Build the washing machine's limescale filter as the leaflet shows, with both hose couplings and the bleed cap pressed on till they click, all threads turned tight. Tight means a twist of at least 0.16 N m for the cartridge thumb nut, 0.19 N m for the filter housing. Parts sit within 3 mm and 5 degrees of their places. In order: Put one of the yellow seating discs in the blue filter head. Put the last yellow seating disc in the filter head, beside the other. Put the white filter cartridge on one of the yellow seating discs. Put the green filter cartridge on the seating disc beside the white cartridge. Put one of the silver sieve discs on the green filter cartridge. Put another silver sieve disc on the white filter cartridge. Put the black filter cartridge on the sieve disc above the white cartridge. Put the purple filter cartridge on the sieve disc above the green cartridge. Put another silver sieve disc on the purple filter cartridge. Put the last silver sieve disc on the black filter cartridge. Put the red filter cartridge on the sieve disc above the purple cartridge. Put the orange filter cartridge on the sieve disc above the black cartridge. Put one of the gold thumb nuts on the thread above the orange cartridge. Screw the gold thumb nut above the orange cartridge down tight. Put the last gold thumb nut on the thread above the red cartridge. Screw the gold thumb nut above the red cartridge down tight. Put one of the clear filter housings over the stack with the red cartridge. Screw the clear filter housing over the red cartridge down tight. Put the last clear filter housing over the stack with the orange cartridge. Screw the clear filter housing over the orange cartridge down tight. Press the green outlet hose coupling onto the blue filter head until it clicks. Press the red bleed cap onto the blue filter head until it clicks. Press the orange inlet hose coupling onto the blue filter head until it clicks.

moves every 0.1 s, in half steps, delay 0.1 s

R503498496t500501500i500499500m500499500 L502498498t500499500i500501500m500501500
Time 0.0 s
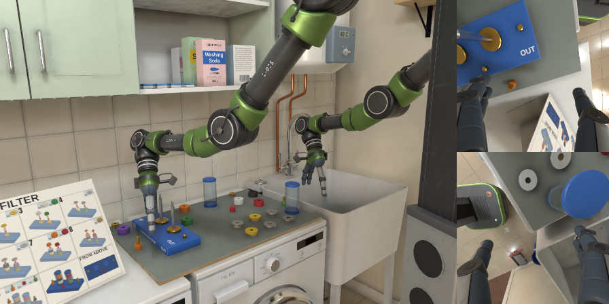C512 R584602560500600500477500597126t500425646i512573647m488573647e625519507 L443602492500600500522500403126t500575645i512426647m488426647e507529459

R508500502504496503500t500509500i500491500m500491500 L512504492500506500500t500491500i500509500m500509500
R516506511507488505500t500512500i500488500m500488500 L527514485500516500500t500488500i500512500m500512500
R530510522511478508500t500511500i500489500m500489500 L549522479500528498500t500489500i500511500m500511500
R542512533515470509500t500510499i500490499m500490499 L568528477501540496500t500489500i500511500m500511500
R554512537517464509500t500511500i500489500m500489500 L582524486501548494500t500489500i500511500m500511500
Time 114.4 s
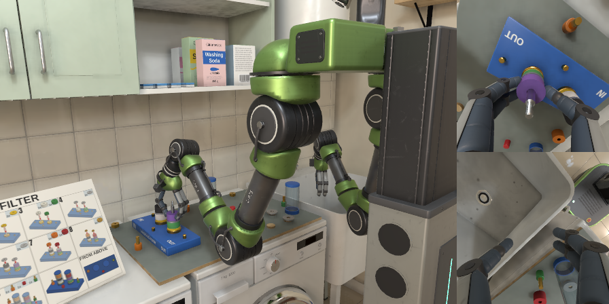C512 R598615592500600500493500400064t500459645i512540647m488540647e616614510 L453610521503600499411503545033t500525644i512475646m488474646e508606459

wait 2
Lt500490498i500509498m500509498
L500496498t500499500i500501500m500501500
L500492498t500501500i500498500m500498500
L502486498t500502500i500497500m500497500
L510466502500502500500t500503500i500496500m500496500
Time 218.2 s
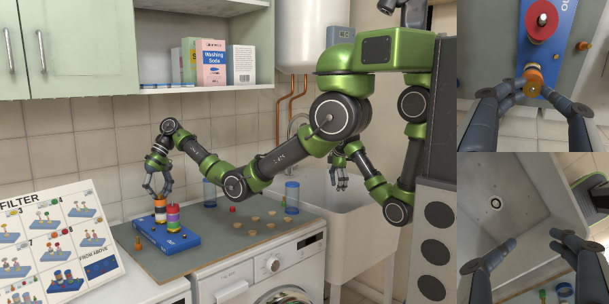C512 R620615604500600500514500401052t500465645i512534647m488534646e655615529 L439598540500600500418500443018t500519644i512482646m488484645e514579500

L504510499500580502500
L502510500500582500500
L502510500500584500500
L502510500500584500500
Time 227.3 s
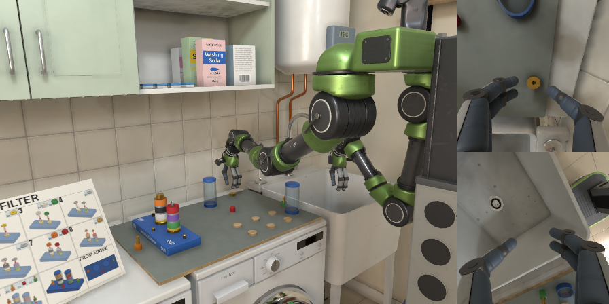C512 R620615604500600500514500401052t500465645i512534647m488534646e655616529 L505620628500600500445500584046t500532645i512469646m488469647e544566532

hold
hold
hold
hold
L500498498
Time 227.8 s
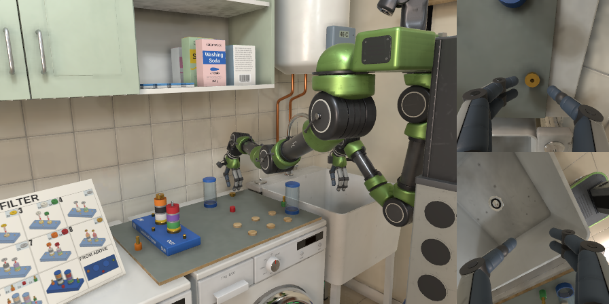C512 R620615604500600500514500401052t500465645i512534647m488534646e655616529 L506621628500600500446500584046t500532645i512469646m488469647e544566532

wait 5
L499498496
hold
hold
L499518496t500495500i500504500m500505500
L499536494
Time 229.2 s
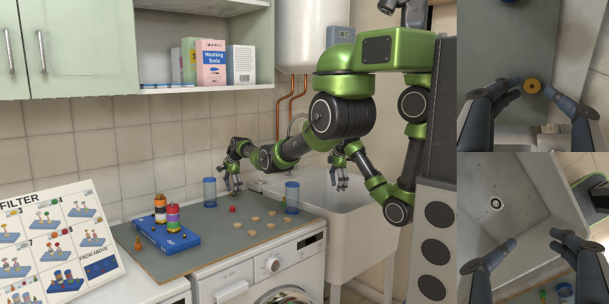C512 R620615604500600500514500401052t500465645i512534647m488534646e655616529 L505627628500600500445500584035t500526645i512474646m488475647e544566532

Lt500495500i500504500m500505500
Lt500496500i500504500m500505500
Lt500496500i500504500m500505500
Lt500501500i500504500m500506500
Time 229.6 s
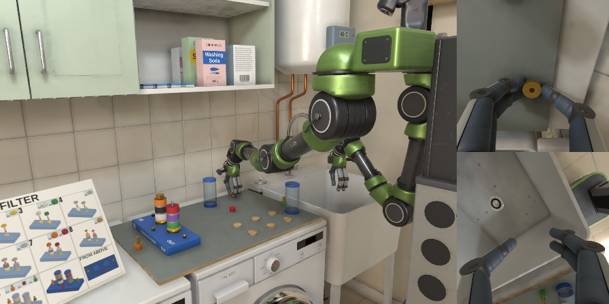C512 R620615604500600500514500401052t500465645i512534647m488534646e655616529 L505629628500600500446500584025t500521645i512478646m488480647e544566532

Lt500501500i500504500m500500499
Li500504500m500500499
L501494496i500504500
L501486496i500499500m500501500
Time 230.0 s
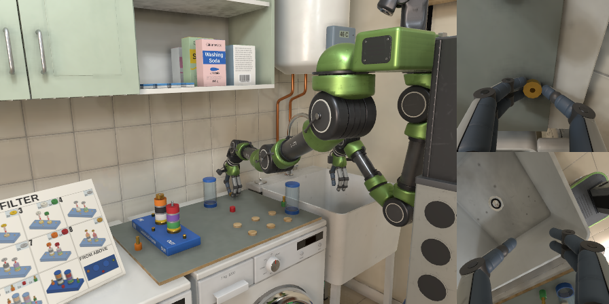C512 R620615604500600500514500401052t500465645i512534647m488534646e655616529 L505629628500600500446500584024t500522646i512482646m488480647e544566532

L501464496t500495498i500502499m500504499
L501446496t500492497i500504498m500506498
L500450498t500493498
Lt500493498i500505498m500507498
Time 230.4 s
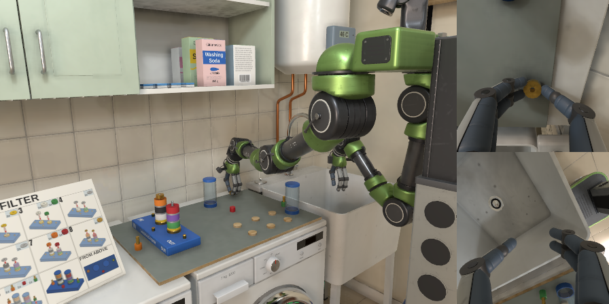C512 R620615604500600500514500401052t500465645i512534647m488534646e655616529 L505624628500600500446500584021t500520645i512483646m488481646e544567531

L501484496t500492498i500506499m500508498
Lt500490497i500507498m500509497
Lt500489497i500508498m500510497
Lt500488496i500509497m500512496
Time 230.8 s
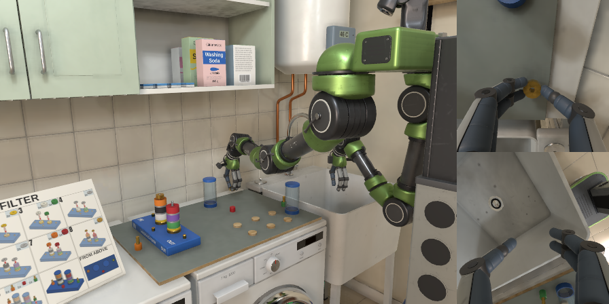C512 R620615604500600500514500401052t500465645i512534647m488534646e655616529 L505621628500600500446500584020t500520645i512483646m488481646e544567531

Lt500487496i500510497
R500490498e500492502 L501490496t500487495m500513495e497484504
R500476498e500476502 L500474498m500513496e497470504
R500456498e497460504 L500456498e497452504
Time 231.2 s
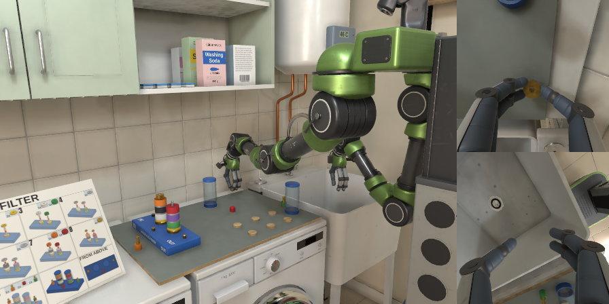C512 R620614604500600500514500401052t500465645i512534647m488534646e655615529 L505621628500600500446500584019t500519645i512484646m488481646e544566532

R500438498e495448507 L501438496e497442504
R501428496e494440511 L503426496e497436504
R501430496e494440509 L503428496e497434504
R501436496e497440506 L501434496e497434504
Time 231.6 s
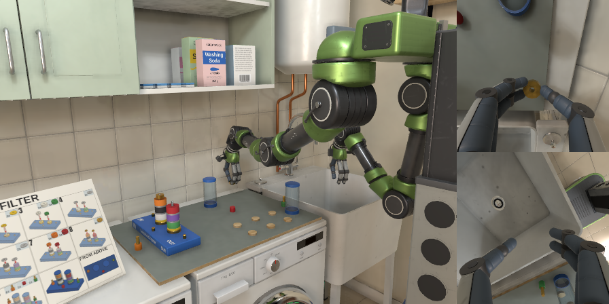C512 R620604604500600500514500401052t500465645i512534647m488534646e654606530 L505611628500600500446500584019t500519644i512484646m488481647e544557532

R500440498e497440504 L501438496e497434504
R500440498e500440502 L501440496e497434504
R500440498e500440502 L501438496e497434504
R500440498e500440500 L501440496e497434504
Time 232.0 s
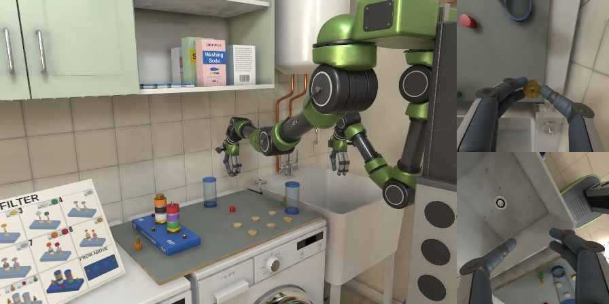C512 R620595604500600500514500401052t500465645i512534647m488534646e654597530 L505602628500600500446500584019t500519644i512484646m488481647e544548532

R501450496e503440494 L501448496e497434504
R501466496e504454493 L501464496e497446504
hold
R498492498
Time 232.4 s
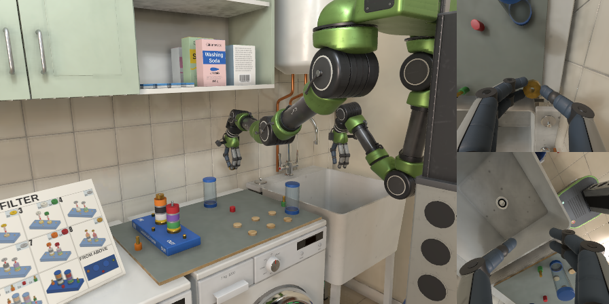C512 R620589604500600500514500401052t500465645i512534647m488534646e655590529 L505595628500600500446500584019t500519644i512484646m488481647e544541532

hold
hold
R500496498
hold
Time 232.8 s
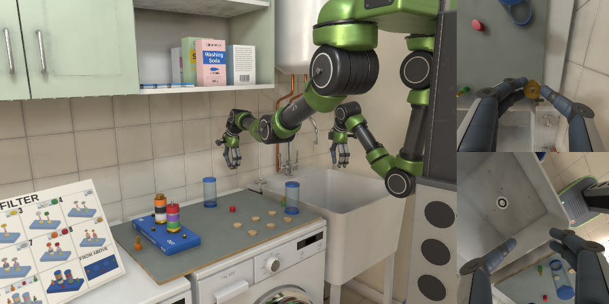C512 R620589604500600500514500401052t500465645i512534647m488534646e655589529 L505595628500600500446500584019t500519644i512484646m488481647e544540531

hold
L494494480500496500500
L483492460500490500500
L466490424500480500500
L451488395500472500500t500488496i500511496m500514495
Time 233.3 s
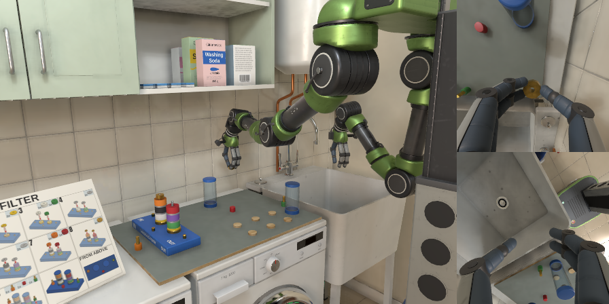C512 R620589604500600500514500401052t500465645i512534647m488534646e655589529 L502595622500600500441500581019t500519644i512484646m488481647e544545528

L440490368500464500500
L437490355500462500500
L434490350500460500500
L434490350500458500500
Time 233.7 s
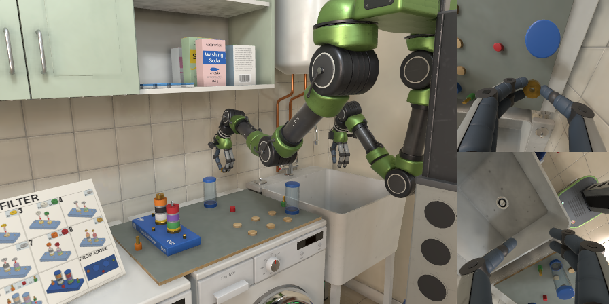C512 R620589604500600500514500401052t500465645i512534647m488534646e655589529 L494593604500600501428499569019t500519645i512484646m488482647e543560516

L432490350498458500500
L432490350498458498500
L432490348498458500500
L432490350498458500500
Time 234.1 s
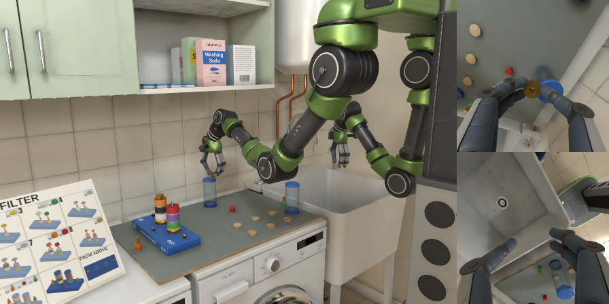C512 R620589604500600500514500401052t500465645i512534647m488534646e655589529 L483592582500600501415500552019t500519645i512484646m488482647e541568504

L432492350498458500500
L432492350498460500500
L434492350498460500500
L434490350498460500500
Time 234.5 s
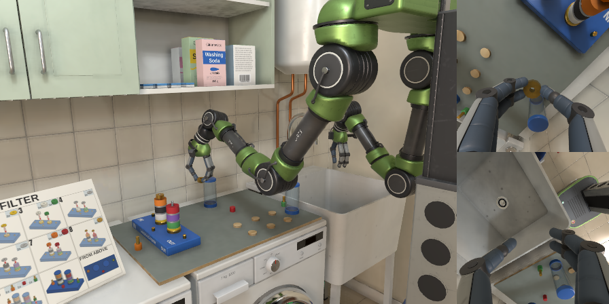C512 R620589604500600500514500401052t500465645i512534647m488534646e655589529 L472591560500600501405500533019t500519645i512484646m488482647e538573494

L434490350500458500500
L433490352500458500500
L437494355500460500500
L438496359498462500500
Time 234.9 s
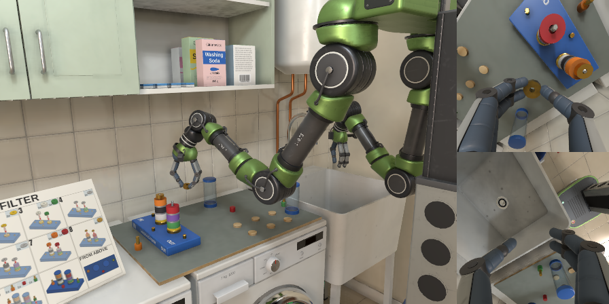C512 R620589604500600500514500401052t500465645i512534647m488534646e655589529 L461590538500600501401500511019t500519645i512484646m488482647e535576486

L450502382498468500500
L462510411498476502500
L476512444500484502500
hold
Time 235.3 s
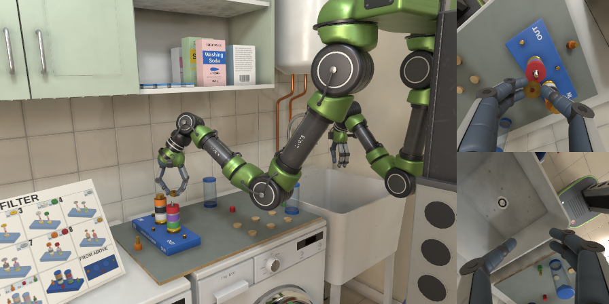C512 R620589604501600500514500401052t500465645i512534647m488534646e655589529 L454591522500600500400500497019t500519645i512484646m488482647e534577480

hold
hold
hold
hold
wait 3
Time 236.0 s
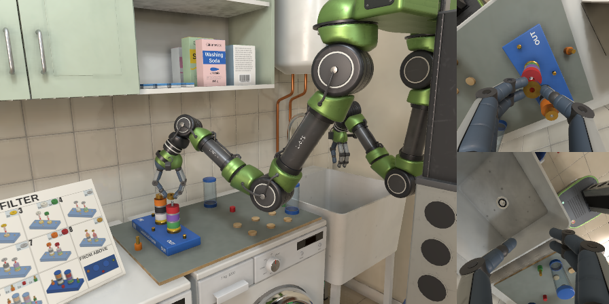C512 R620589604501600500514500401052t500465645i512534647m488534646e655589529 L453592521500600500400500495019t500519645i512484646m488482647e534578479

L504498501
hold
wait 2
L502498500489500492500
L502498500478500486500
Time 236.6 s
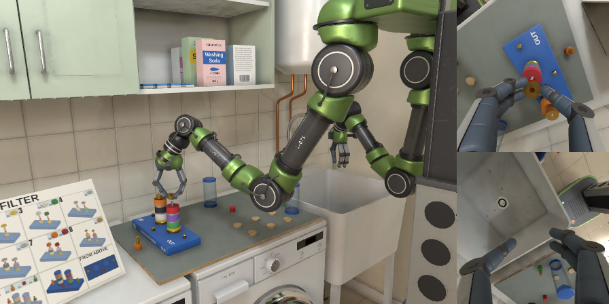C512 R620589604501600500514500401052t500465645i512534647m488534646e655589529 L453592521501600500400501495019t500519645i512484646m488482647e534577480

L502498502471500480500
L504498503471500480500t500489497m500514494
L504498501478500486500
hold
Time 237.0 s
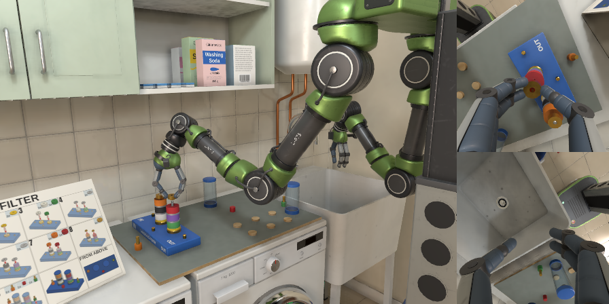C512 R620589604501600500514500401052t500465645i512534647m488534646e655589529 L454592521510598485401509494020t500520645i512485646m488483646e529573485

hold
Lt500487495i500509496
hold
hold
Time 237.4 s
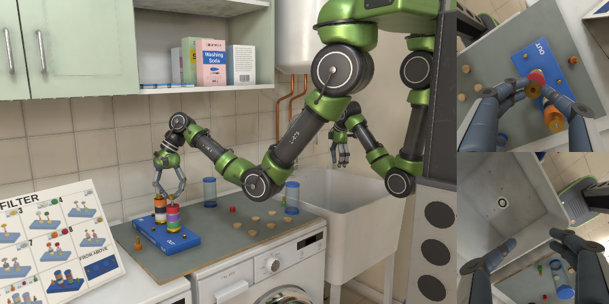C512 R620589604501600500514500401052t500465645i512534647m488534646e655589529 L454592521512598483401511494019t500521645i512485645m488483646e528572486

hold
L502500500498500508500
L502502500497500514500
L502506498
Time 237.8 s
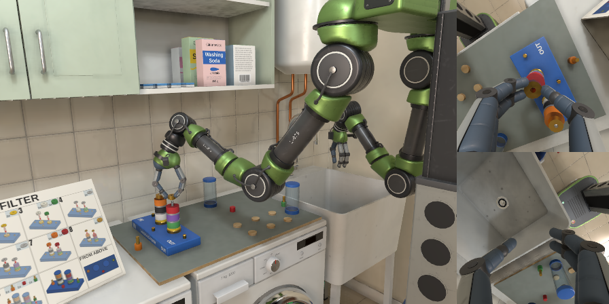C512 R620589604501600500514500401052t500465645i512534647m488534646e655589529 L454592521509598482401508494019t500521645i512485645m488483646e529573485

L502510498
L502512498499500504500
L502512498
L502512500502506502500
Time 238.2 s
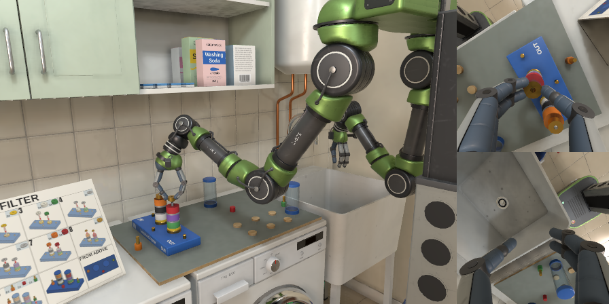C512 R620589604501600500514500401052t500465645i512534647m488534646e655589529 L454594521505598482400504494019t500521645i512485645m488483646e531574485

L502512498502512500500
L502510498500520500500
L502508498500524500500
L502504498500526500500
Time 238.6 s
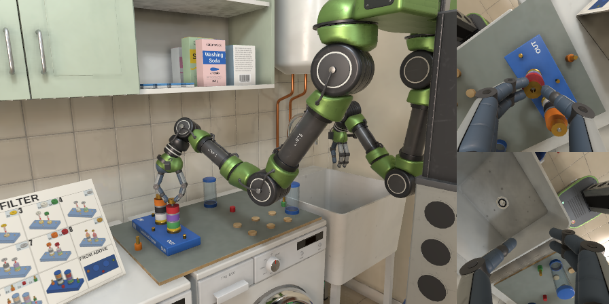C512 R620589604501600500514500401052t500465645i512534647m488534646e655589529 L454596521504598481400504502019t500521645i512485645m488483646e532576483

L502502500500526500500
hold
L502500500500512500500
Lm500512496
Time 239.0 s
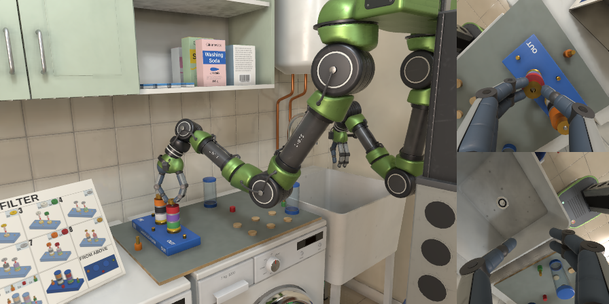C512 R620589604500600500514500401052t500465645i512534647m488534646e655589529 L454596521502598481401504513019t500521645i512485645m488483645e533576482

hold
hold
hold
L502500498508500502500t500493498i500504499m500506498
L500498498516500503500t500501500i500501500m500501500
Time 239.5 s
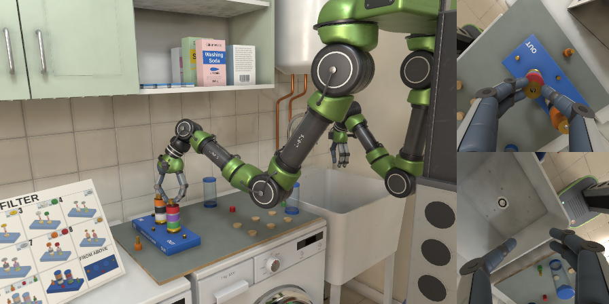C512 R620589604501600500514500401052t500465645i512534647m488534646e655589529 L454596521502598481401504514020t500521645i512485645m488483646e534577482

L501498496528500503500t500502500i500499500m500499500
L503500496534500505500t500503500i500497500m500497500
L505506497531500516500t500503500i500496500m500496500
L509512498522500531500t500508500i500490500m500491500
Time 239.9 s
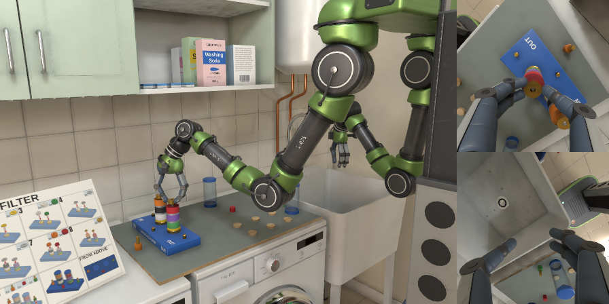C512 R620589604500600500514500401052t500465645i512534647m488534646e655589529 L454596521500600494401501514025t500523645i512482646m488480646e536579478

L513514498514500542500t500509500i500484500m500489500
L515514497509500547500i500488500
L517512497507500548500m500494500
L515512497506500550500
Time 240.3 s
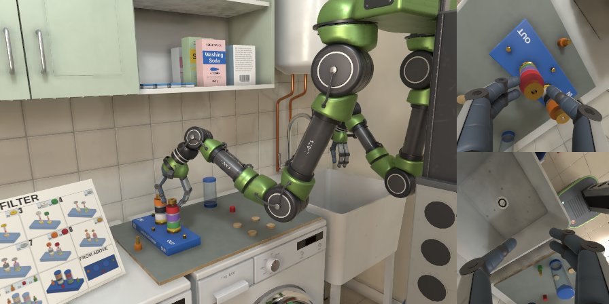C512 R620589604501600500514500401052t500465645i512534647m488534646e655589529 L455599521480598503403480513045t500532645i512469646m488470646e548585471

L515512497506500550500i500500501m500498501
L514514501505500548500
L520510512503500535500
L526504523
